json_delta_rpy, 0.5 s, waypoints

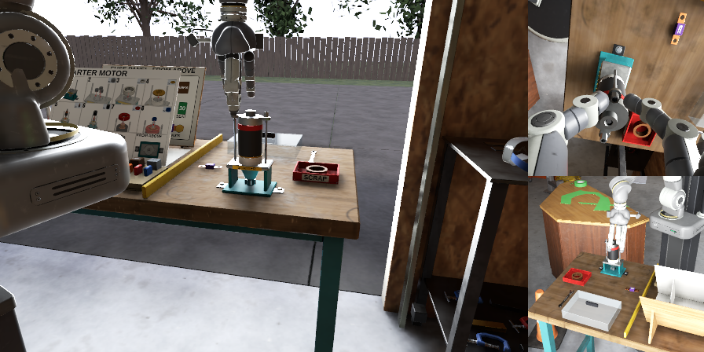R 497 -25 209, 0 0 -100, 86 52 0, 17, tips 0 -21 176, 30 124 157, 0 19 178, -30 122 159. Base. Camera -167 -529 329, 79 50 -34, 54 -84 1

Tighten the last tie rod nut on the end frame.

{"arm": {"position": {"x": -1.0, "y": -0.2, "z": 0.1}, "rotation": {"roll": 0.0, "pitch": -0.1, "yaw": 57.1}, "thumb": {"thumb_x": 0.0, "thumb_y": 0.7, "thumb_z": 0.3}, "index": {"index_x": 0.0, "index_y": 0.1, "index_z": -0.1}, "middle": {"middle_x": 0.0, "middle_y": 0.2, "middle_z": 0.3}, "ring": {"ring_x": 0.0, "ring_y": 2.5, "ring_z": -2.4}}}
